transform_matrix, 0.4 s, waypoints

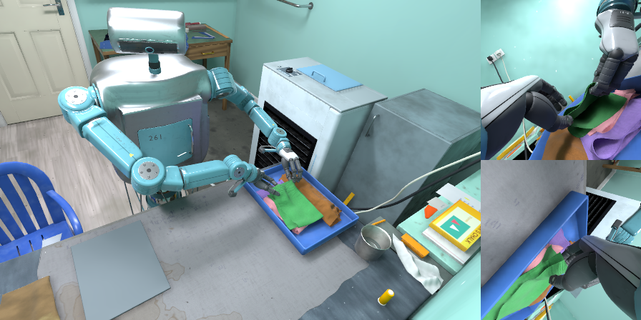R 437 310 68, 70 57 -43, -71 58 -39, 21, tips 15 29 125, 21 64 125, 4 65 125. L 421 406 75, 70 -20 -68, -68 12 -73, 22, tips 15 -28 124, 21 -65 125, 4 -65 125. Base. Camera 945 -253 814, -62 46 -64, 53 84 9
right matrix: -0.031 -0.711 0.702 0.437 -0.581 0.584 0.567 0.310 -0.813 -0.391 -0.431 0.068; gripper: 0.021; thumb: 0.015 0.029 0.125; index: 0.021 0.064 0.125; middle: 0.004 0.065 0.125
left matrix: -0.229 -0.675 0.701 0.421 -0.972 0.124 -0.198 0.406 0.047 -0.727 -0.685 0.075; gripper: 0.022; thumb: 0.015 -0.028 0.124; index: 0.021 -0.065 0.125; middle: 0.004 -0.065 0.125
base: 0.000 0.000 0.000

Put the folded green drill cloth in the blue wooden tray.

right matrix: -0.031 -0.712 0.702 0.397 -0.581 0.584 0.567 0.271 -0.814 -0.390 -0.431 0.113
left matrix: -0.229 -0.669 0.707 0.389 -0.972 0.123 -0.198 0.423 0.045 -0.733 -0.679 0.130; thumb: 0.015 -0.027 0.125; index: 0.021 -0.066 0.125; middle: 0.004 -0.066 0.125
